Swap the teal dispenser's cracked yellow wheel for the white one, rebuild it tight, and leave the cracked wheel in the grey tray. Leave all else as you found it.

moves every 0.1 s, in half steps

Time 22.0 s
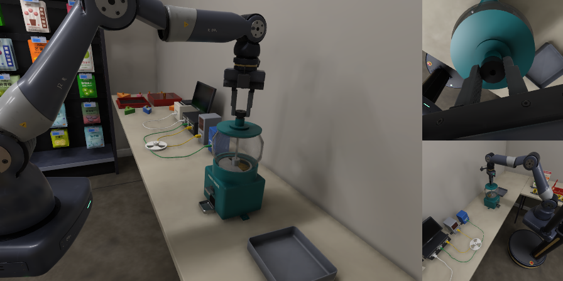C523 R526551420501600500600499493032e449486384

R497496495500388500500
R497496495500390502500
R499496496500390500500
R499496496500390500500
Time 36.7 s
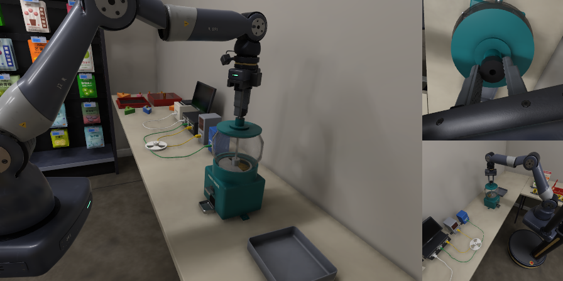C523 R526550420500600500547500588031e450486384

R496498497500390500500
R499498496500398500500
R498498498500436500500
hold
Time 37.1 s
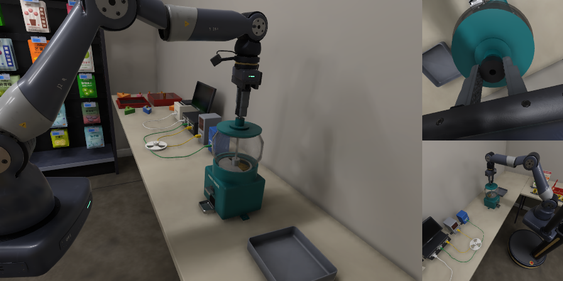C523 R526550420500600499480501598031e450487384

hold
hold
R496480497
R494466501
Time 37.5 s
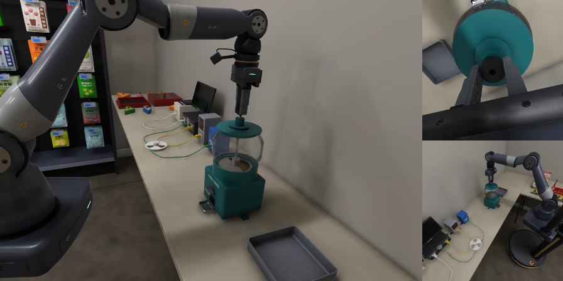C523 R526547420500600499479501598031e450486384

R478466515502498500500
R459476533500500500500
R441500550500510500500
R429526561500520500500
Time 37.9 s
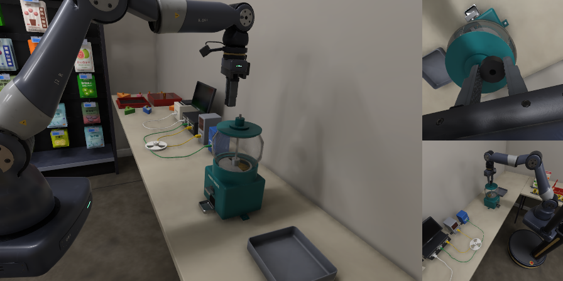C523 R517546429500600500484500599031e444483386

R429544561500528500500
R431554557500534500500
R436562552502536500500
R441564548502536500500
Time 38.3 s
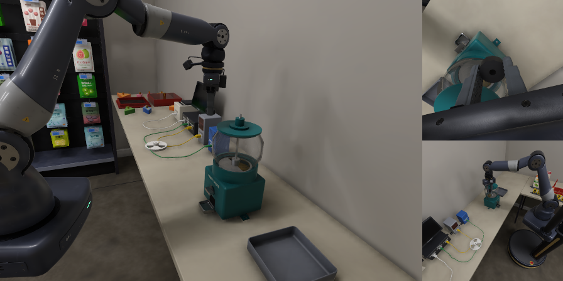C523 R503558442501600500509500600031e438481390

R445570547500538502500
R448572543500538500500
R452574540500536500500
R454572538500536500500
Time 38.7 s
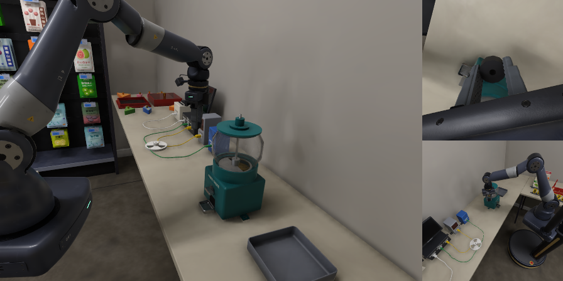C523 R492575452500600499536501593031e436483397

R457574536502536500500
R457576536502536500500
R459576533500538500500
R461576531500538500500
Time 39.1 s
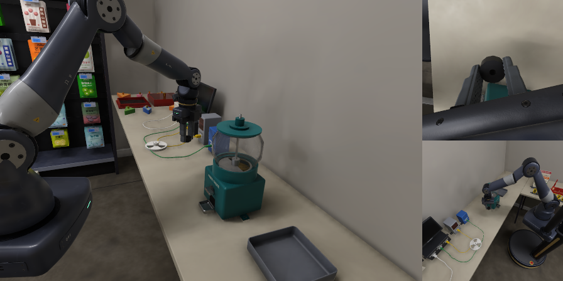C523 R483592460500600499561501580031e436488405

R464574529500536500500
R466576530500536500500
R466580528500534500500
R466584526502532500500
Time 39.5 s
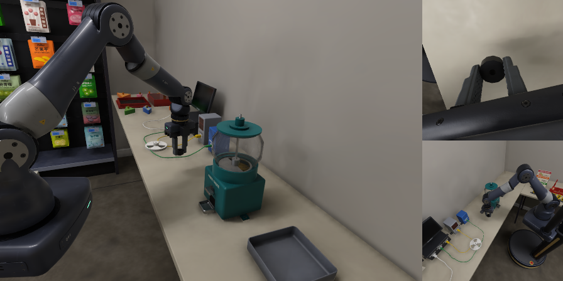C523 R475610467500600499579501561031e437495414

R471580522502522500500
R477572519500512500500
R486558512
R494544503
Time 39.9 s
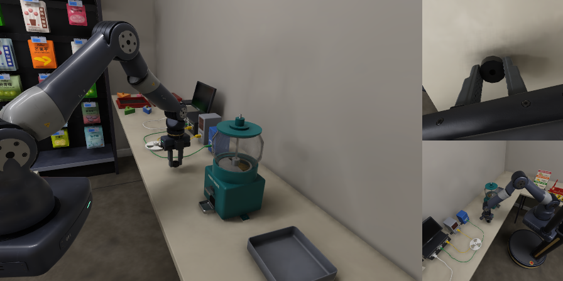C523 R471625471500600499584501554031e438504421

R498530498
R500520498
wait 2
R498500498
hold
R498502498
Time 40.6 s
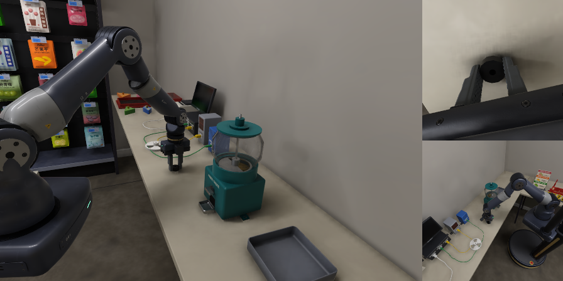C523 R471628471500600500584500554031e439507423

R498506498
R498498498
hold
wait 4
R500498498500500498519
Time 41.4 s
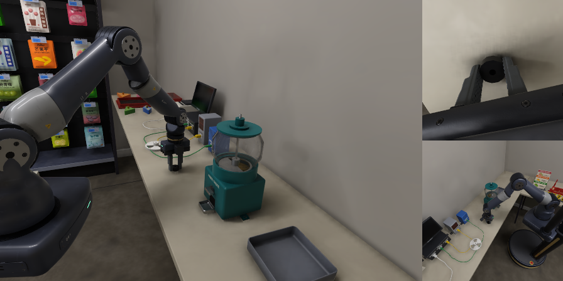C523 R471628471500600499584501554031e439507423

hold
hold
hold
R498494498
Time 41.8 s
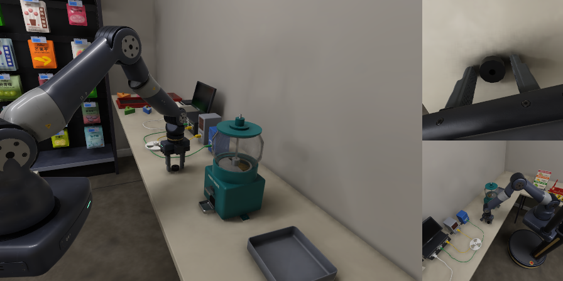C523 R471628471501600499584500554050e439507423

R498478498
R498458498
R505434493500504500500
R512416488500508500500
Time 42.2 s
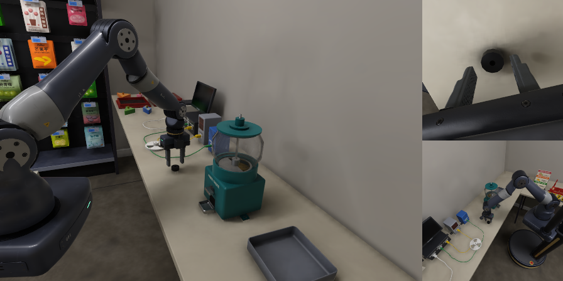C523 R472620470501600500585500553050e437502420

R521404479500516502500
R528400472500524502500
R533396466500528500500
R535400465500530500500
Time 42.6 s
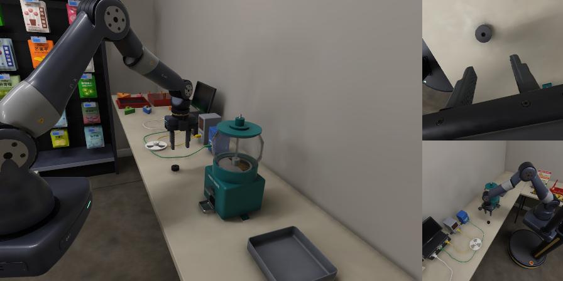C523 R477598465500600500592500539050e435491410

R539402463500532500500
R542406459500532500500
R547406456500534500500
R549410454500534500500
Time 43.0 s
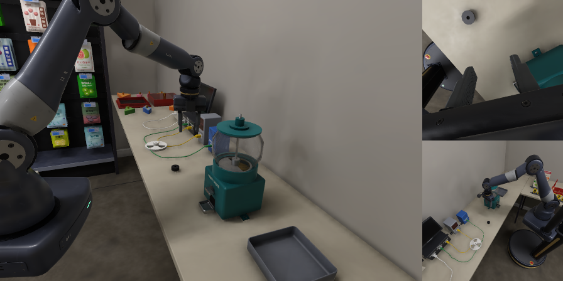C523 R487577456500600500599500515050e434484400

R551414453498534500500
R554414449498536500500
R556418445500538500500
R558426443500538500500
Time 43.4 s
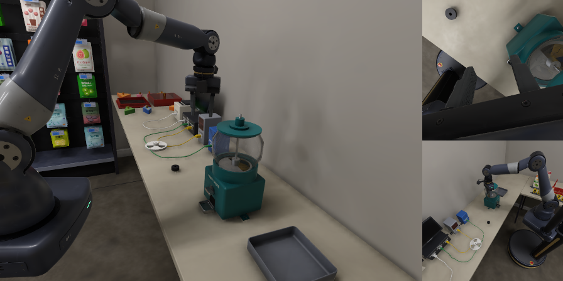C523 R499559445500600500599500487050e436481392

R563434440500536500500
R565440438500536500500
R570450433500538500500
R572466431498538500500
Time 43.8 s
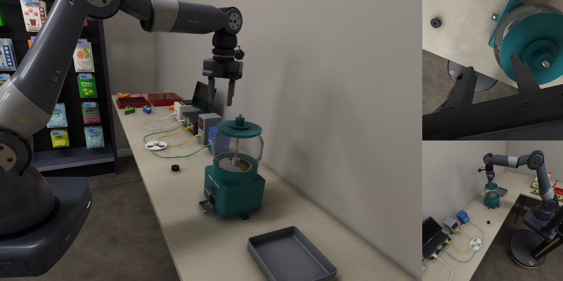C523 R513546432500600500591500460050e442482387

R568492435498532500500
R558514443500524498500
R538536461500514498500
R515550482
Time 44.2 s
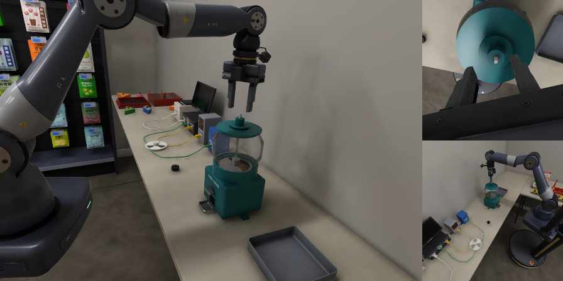C523 R526548420500600500582500443050e449486384

R501550496
R498540498
R498522498
hold
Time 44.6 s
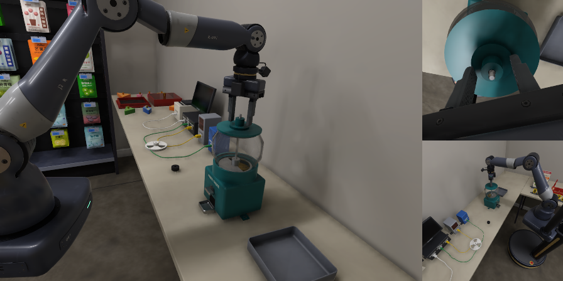C523 R526557420500600500582500443050e450487384

R496500497
hold
R498498498500502500469
hold
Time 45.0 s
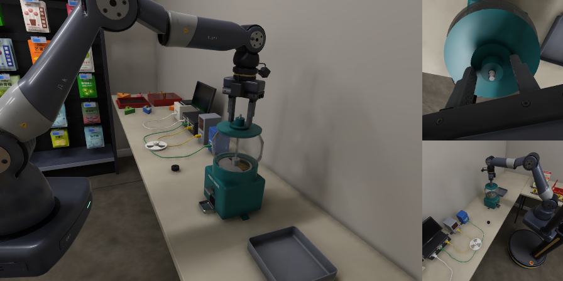C523 R526557420500600500582500443047e450487384

hold
hold
hold
hold
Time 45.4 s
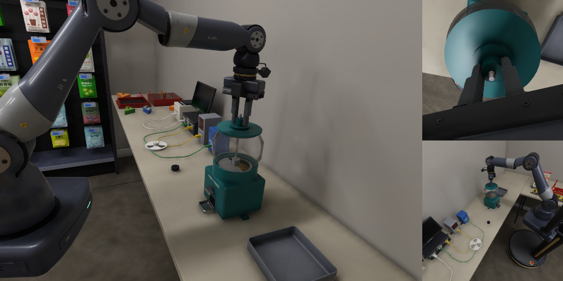C523 R526557420500600500582500442026e450487384

hold
R498498498500500500492
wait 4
R496480497
R496460497
R498438500
R497424495
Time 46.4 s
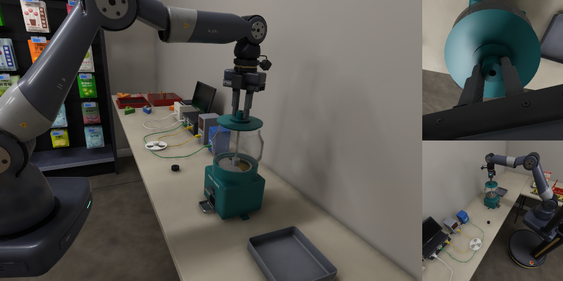C523 R526550420500600499582500442026e450487384

R494422485
R489434466500504500500
R479456436500510500500
R470478409500514500500
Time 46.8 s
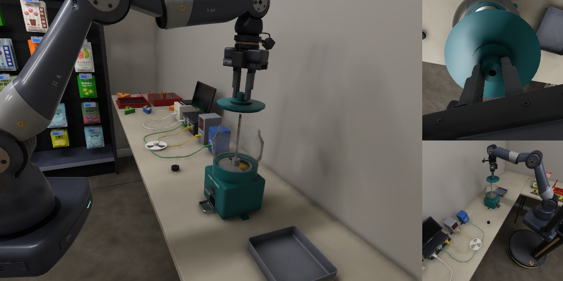C523 R524537413500600499580500440026e446483380

R466504396500514500500
R467528401500514500500
R470550409500514500500
R475566418500514500500
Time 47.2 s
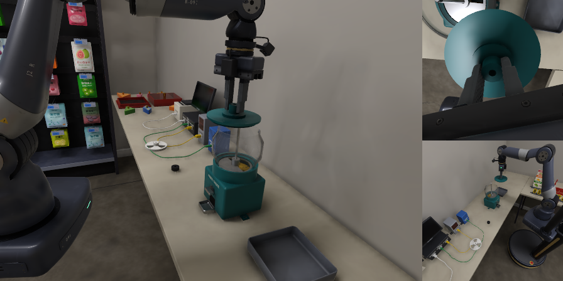C523 R517542392500600500573500431026e436475370

R477578430500512500500
R480588439500510500500
R483594447500508500500
R486596456498508500500
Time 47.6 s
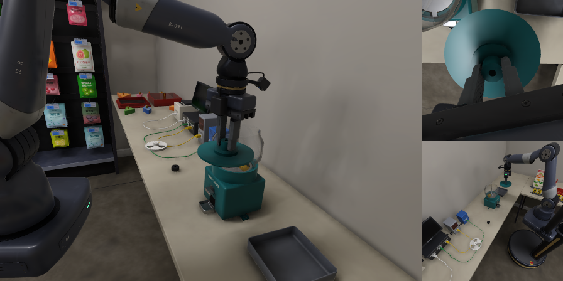C523 R513562378500600500567500426026e435474365

R487602464498506500500
R488602470500504500500
R491606477
R493606481500502500500
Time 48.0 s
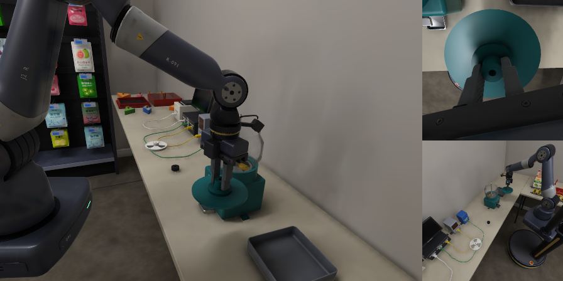C523 R511585372500600500565500424026e442477364

R494608485
R496606487
R497600492
R497594494
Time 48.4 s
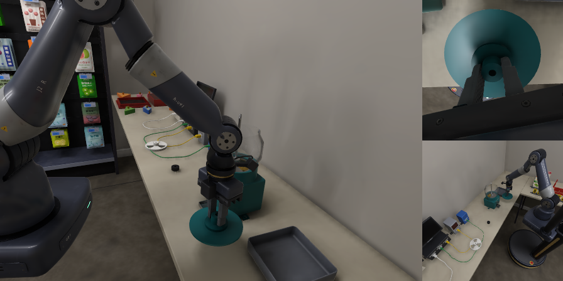C523 R511609369500600500564500423026e455486364

R496576497
R498554498
R498534500
R498522500
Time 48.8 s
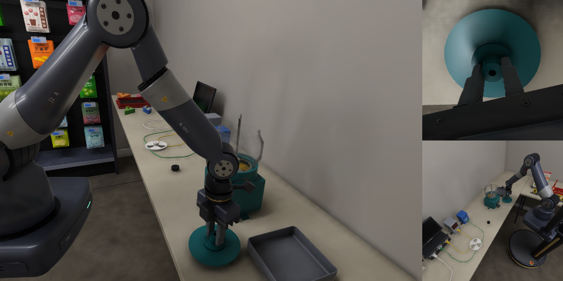C523 R510622369500600500564500423026e463494365

R498510500
hold
hold
R498500498500500500510
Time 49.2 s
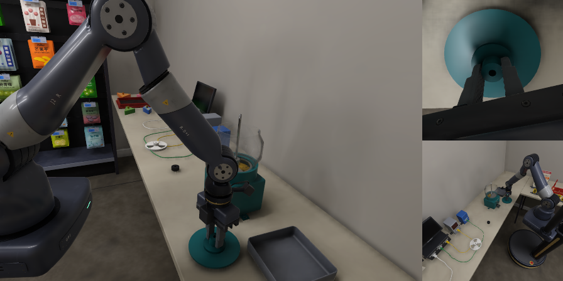C523 R510624369500600500564500423026e463495365

hold
R498498500
hold
R498494500
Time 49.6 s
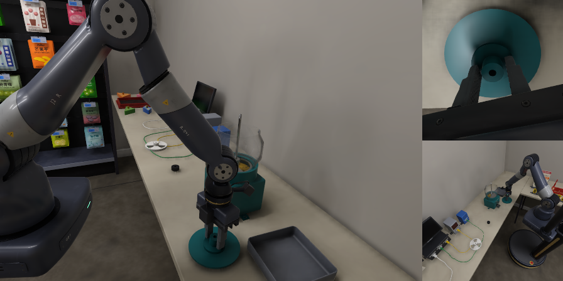C523 R510623369500600500564500423036e463495365

R498478500
R498458500
R502436502500502500500
R503418508500506500500
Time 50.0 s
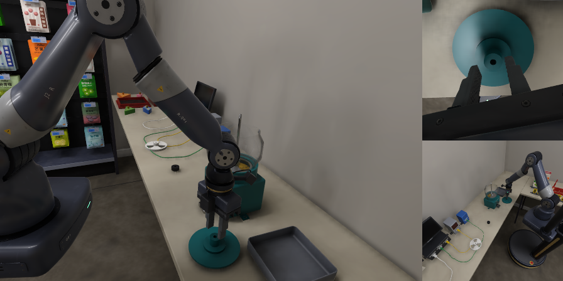C523 R511613369500600500563500423036e459490365

R508404515500512500500
R511400522500516500500
R516398529500518500500
R518398533500520500500
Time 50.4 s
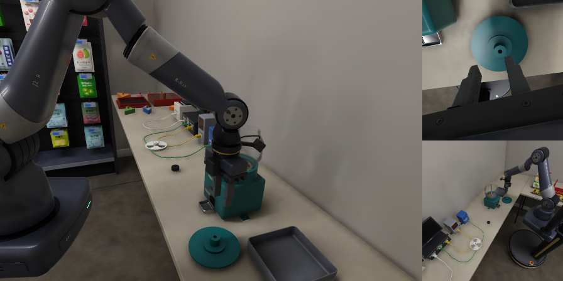C523 R514591375500600499553499415036e448481366

R519400535502520500500
R521402539502518500500
R524406544500518500500
R527412550500516500500
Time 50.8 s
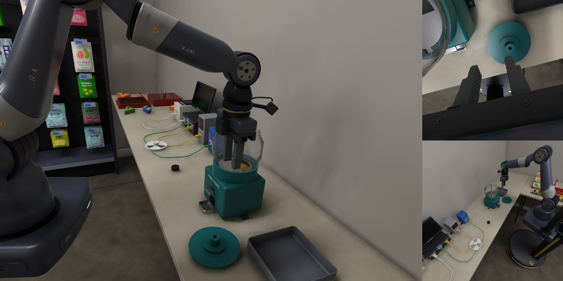C523 R519570384500600500541500409036e443478368

R532420557500514500500
R537428566500514500500
R541452570500510500500
R541474570502506500500
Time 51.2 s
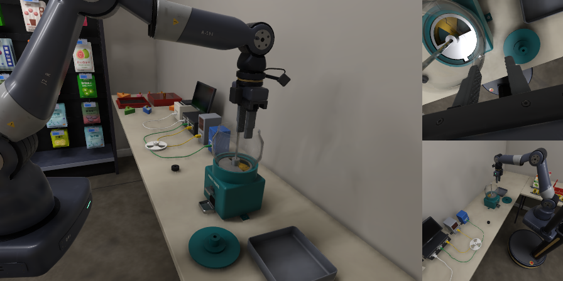C523 R528557399500600500532499405036e447481374

R531502553
R518522531
R506532513500498500500
R500534502
